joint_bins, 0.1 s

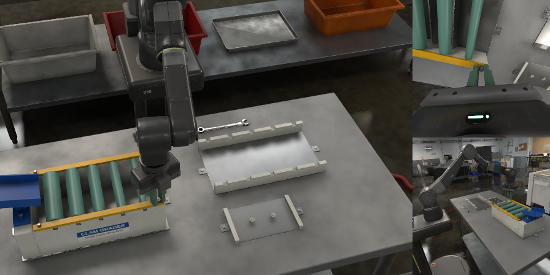R joints 7 58 52 0 70 -26, 707 -148 131, 0 0 -100, -32 95 0, 12. Torso joints 526. Base. Camera 1532 -278 1167, -68 21 -70, 28 96 2

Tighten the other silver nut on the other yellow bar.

128 128 128 129 128 168 0 128 128 128 128
